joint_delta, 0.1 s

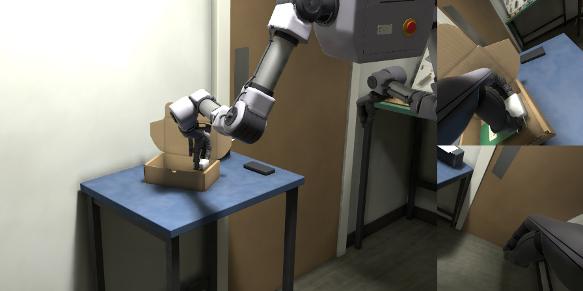R joints -30 4 130 0 -62 0, 313 -291 139, 2 -6 -100, 100 4 1, 0, tips 14 39 124, 21 49 125, 5 49 125, -11 51 122, -29 52 109. L joints -10 31 104 57 -66 -48, 389 340 82, 0 -1 -100, -64 77 0, 43, tips 14 -13 125, 23 -71 125, 5 -72 126, -12 -64 122, -32 -66 109. Torso joints 645. Base. Camera -1322 1207 796, 83 -45 -33, -48 -88 0

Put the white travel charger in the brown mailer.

R500501500501500501500t500503499i500503500m500500500r500500500l500501500 L513466446484515452485t501486498i499508499m500505499r500500500l501500500 B500500500
